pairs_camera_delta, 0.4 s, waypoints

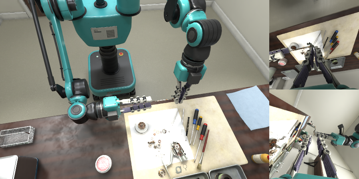R 46 53 553, 98 -14 13, -1 -72 -69, 24. L 172 36 548, -3 72 69, 99 -8 12, 3. Camera 1436, 4 -49 -87

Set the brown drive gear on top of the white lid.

R: position x=+47 y=-9 z=+5 rotation rx=-0.2 ry=-0.6 rz=+0.3 | L: position x=+0 y=+0 z=+0 grip=-1
